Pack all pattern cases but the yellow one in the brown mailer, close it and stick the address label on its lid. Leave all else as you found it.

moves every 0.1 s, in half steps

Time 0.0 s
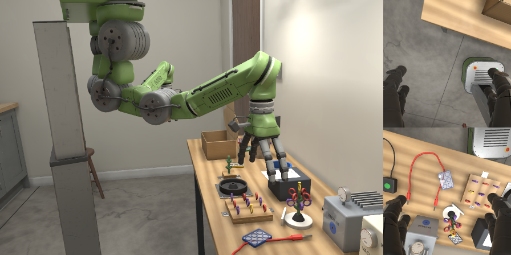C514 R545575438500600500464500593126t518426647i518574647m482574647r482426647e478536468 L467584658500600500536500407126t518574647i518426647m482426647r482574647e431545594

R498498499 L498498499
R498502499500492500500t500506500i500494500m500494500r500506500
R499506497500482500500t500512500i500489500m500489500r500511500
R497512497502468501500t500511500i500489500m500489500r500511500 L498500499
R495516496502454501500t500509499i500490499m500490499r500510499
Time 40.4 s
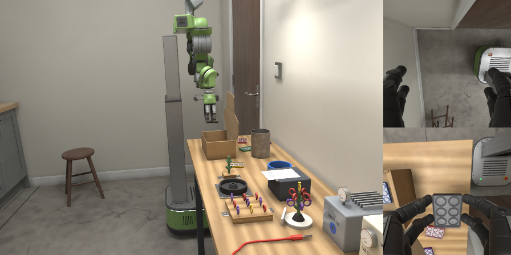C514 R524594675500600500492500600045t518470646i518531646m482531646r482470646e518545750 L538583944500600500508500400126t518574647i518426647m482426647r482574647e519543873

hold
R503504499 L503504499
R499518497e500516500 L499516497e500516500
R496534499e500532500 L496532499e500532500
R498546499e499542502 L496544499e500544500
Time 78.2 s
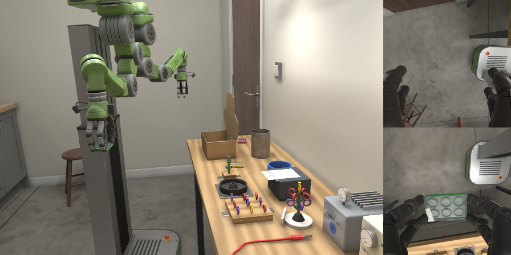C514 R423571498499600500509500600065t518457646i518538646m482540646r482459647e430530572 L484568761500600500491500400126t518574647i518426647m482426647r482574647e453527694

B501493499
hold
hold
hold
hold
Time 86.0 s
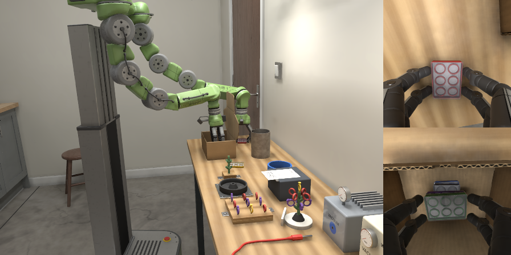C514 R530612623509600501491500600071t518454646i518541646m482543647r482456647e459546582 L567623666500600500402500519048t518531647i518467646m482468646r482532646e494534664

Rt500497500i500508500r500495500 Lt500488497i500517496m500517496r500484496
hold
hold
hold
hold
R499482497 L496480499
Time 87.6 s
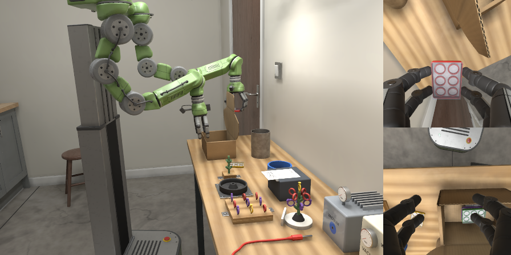C514 R509593599509600501491500600082t518451646i518549646m482548647r482451647e434548567 L560577671503600497411504546045t518529646i518469646m482469646r482530646e482528666

R444502438 L418428501499544497500
R458502453499500502500e470500489 L407450490501548498500e420478494
R472502468 L401474475502550501500
R486502483 L406500460502552501500
Re490488497 L414524446504552501500e423522484
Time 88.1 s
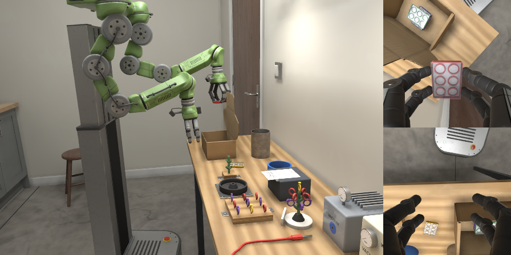C514 R499594588509600501491500600082t518451646i518549646m482548647r482451647e423548562 L535566667505600496440506579045t518529646i518468646m482469646r482530646e459525664

L432542430503546503500e437530487
Re498492499 L450552419503540503500e456528488
L467554412503536503500e476522490
L481554408503532503500
L491554407503528503500
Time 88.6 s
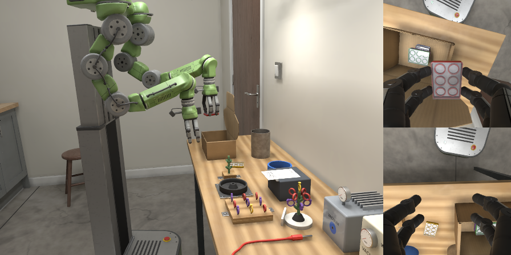C514 R499594588508600501491500600082t518451646i518549646m482548647r482451647e423547562 L524579645502600499473502596045t518529646i518468646m482469646r482530646e449533661

L500552406502524501500
L506550414500520500500
L508546427499516502500
R497498501 L509536450498510499500
L507526471498504499500
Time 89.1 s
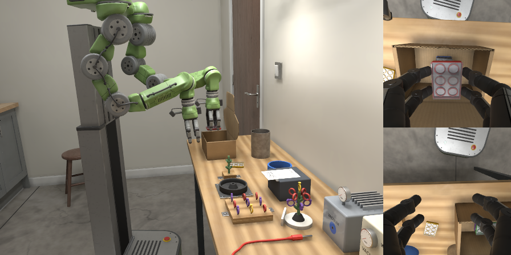C514 R499594588508600501491500600082t518451646i518549646m482548647r482451647e423547562 L525592624500600501490499599045t518529646i518468646m482469646r482530646e455538655

L504514487
hold
hold
hold
hold
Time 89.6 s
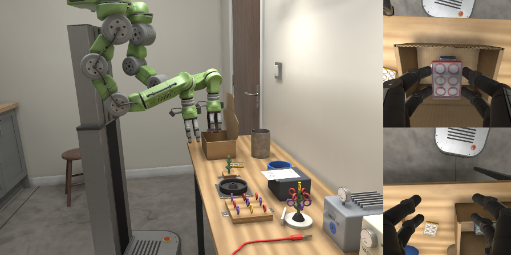C514 R499594588508600501491500600082t518451646i518549646m482548647r482451647e423547562 L526594622500600500490500599045t518529646i518468646m482469646r482530646e456538654

hold
R500500500 L499500502
hold
hold
hold
L508512502501502498500
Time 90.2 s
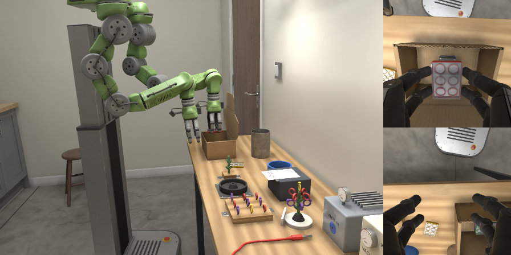C514 R499594588508600501491500600082t518451646i518549646m482548647r482451647e423547562 L527595623500600500490500600045t518529646i518468646m482469646r482530646e456538654

L515528505
L513542504
L510552503
L504546501
L499532502498500499500
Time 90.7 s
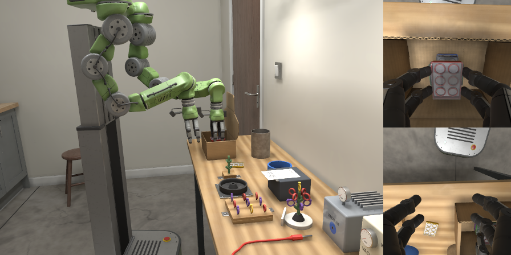C514 R499594588508600501491500600082t518451646i518549646m482548647r482451647e423547562 L530607623500600500491500600045t518529646i518468646m482469646r482530646e459542654

L497522501
L498516499t500492498i500512497m500512497r500489497
L498508499t500497499i500504499m500504499r500496499
Lt500501500i500499500m500499500r500501500
L497500501t500501500i500499500m500499500r500501500
Lt500502500i500498500m500498500r500502500
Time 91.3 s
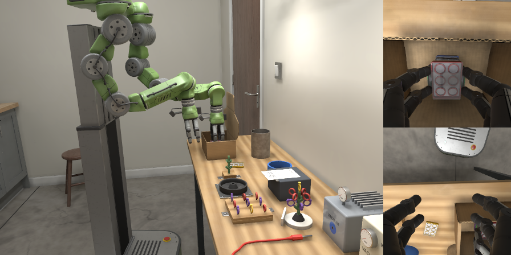C514 R499594588508600501491500600082t518451646i518549646m482548647r482451647e423547562 L530610623500600500491500600049t518531646i518467646m482467646r482532646e459543654

Lt500502500i500498500m500498500r500502500
Lt500506500i500495500m500495500r500505500
Lt500506500i500495500m500495500r500506500
Lt500505500
hold
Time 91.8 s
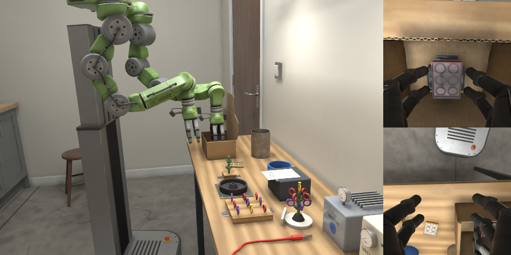C514 R499594588508600501491500600082t518451646i518549646m482548647r482451647e423547562 L529610623500600500491500600060t518538646i518462646m482462646r482538646e459543654

R499498502t500504500i500497500m500497500r500503500 L498496499
R510490501500494500500t500510500i500491500m500491500r500508500 L498482499
R525480500500488500500t500513500i500487500m500488500r500512500 L497464501t500497500i500503500m500503500r500497500
R542468499500480500500t500510500i500488500m500488500r500512500 L495442509t500492500i500508500m500508500r500492500
R556456496500472500500t500511500i500488500m500488500r500512500 L490426518500504500500t500488500i500512500m500512500r500488500
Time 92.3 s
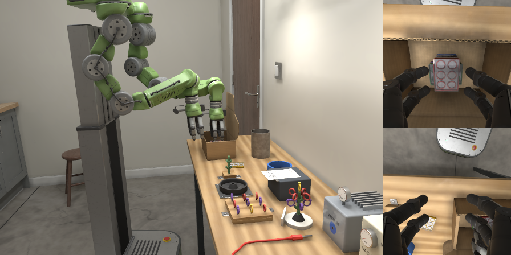C514 R505590588508600502482500598058t518463646i518537646m482537647r482462647e428546564 L529603624501600500491500600056t518535646i518464646m482465646r482536646e458541654

R566446498501462498500t500511500i500488500m500488500r500512500 L487416534501514498500t500488500i500512500m500512500r500488500
R572442497501452498500t500512500i500488500m500488500r500512500 L486414550499526497500t500496500i500504500m500503500r500497500
R572442497501442498500t500502499i500496499m500496499r500504499 L488418563499538496500t500496499i500506499m500506499r500494499
R570444499503436497500t500506499i500491498m500490498r500510498 L492422571499546496500t500498500i500501500m500502500r500499500
R563450499503434497500t500503500i500497500m500497500r500504500 L498424573499554496500t500497501i500504501m500504501r500496501
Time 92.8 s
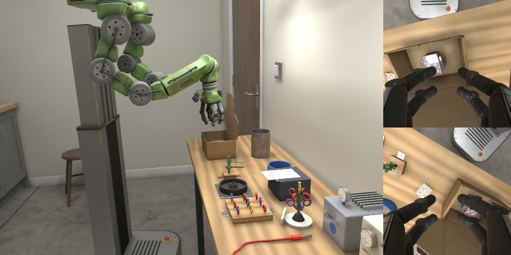C514 R524575587507599507439498579032t518475646i518524646m482524646r482476646e448537568 L527580638504600497518502598033t518524646i518475646m482476646r482525646e451534659

R558458497501432496500t500504499i500496499m500495499r500505499 L505424571498560493500t500499500i500502500m500502500r500498500
R552464500503432497500t500500501i500501501m500501501r500499501 L512436561498566493500t500494499i500510498m500510498r500490498e508474509
R552468502503434497500t500502500i500497500m500497500r500503500e531478501 L517450552499570496500t500499500i500501500m500501500r500499500e523486507
R555474505506434495500t500506499i500491498m500491498r500510498 L525470539499572496500t500495499i500505499m500506499r500495499e534492506
R558478508505436497500t500499501i500501501m500502501r500499501e537480501 L533482529497572495500t500502500i500497501m500496501r500503501e540488506
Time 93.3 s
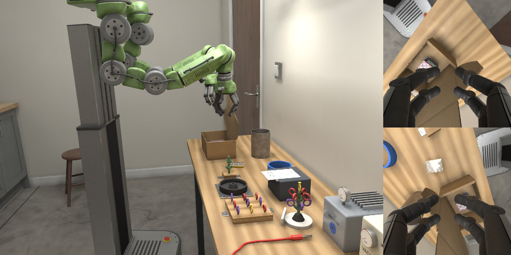C514 R540566588502599514404498527021t518481646i518518645m482518646r482482646e465526569 L531565653507599491572502569024t518520646i518481646m482481646r482519646e454528662

R554486509505442497500t500497501r500496501e533490502 L538488525495570496500t500502501e546484508
R543500511504452499500 L541492523495568496500t500503501e551484510
R526510510503470499500 L539496523495564494500
R510518507501486498500 L534504519495554494500
R499514504501496498500 L520516508497534497500
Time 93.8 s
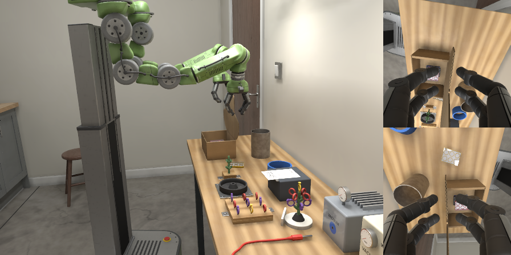C514 R550567591497598517400499490027t518478647i518522647m482522647r482479647e477523570 L542564659502599483599501515028t518522647i518478646m482478646r482522646e466523665

R496504501 L508520500499514497500
L501514498
hold
hold
hold
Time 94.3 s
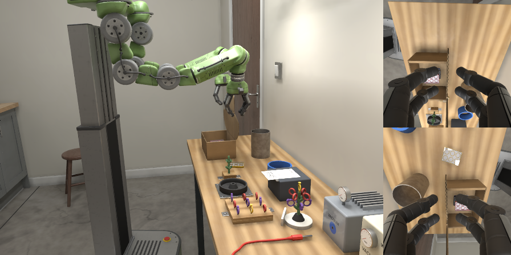C514 R550568591498598518400500490028t518478647i518522647m482522647r482479647e476523570 L543568659502598482600500509028t518522647i518478646m482478646r482522646e467524665

L498500499
R498498499
hold
R496496499 L497498497
hold
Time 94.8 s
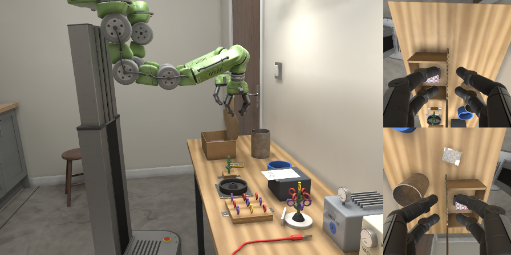C514 R550568591498598518400500490028t518478647i518522647m482522647r482479647e476523570 L543568659502598482600500509028t518522647i518478646m482478646r482522646e467524665

hold
hold
R500512500t500502499i500498499m500497499r500502499 L499512497t500499500i500501500m500501500r500499500
R499526502t500505499i500492498m500492498r500508498 L497526495t500495498i500506498m500506498r500494498
R498534506t500501500i500499500m500499500r500501500 L497534495t500498500i500501500m500502500r500499500
R496536505t500503499i500495499m500495499r500505499 L499534496t500499500i500501500m500502500r500499500
